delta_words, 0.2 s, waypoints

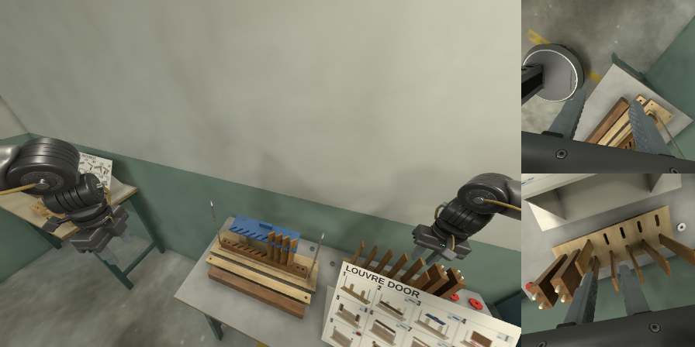R 528 550 313, 0 100 1, -89 -1 46, 28. L -392 449 282, 0 100 0, -2 0 100, 52. Base. Camera 834, 0 56 83, 100 0 0

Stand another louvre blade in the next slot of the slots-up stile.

R right 47 down 25 near 15 ccw 5 L right 0 B500500500
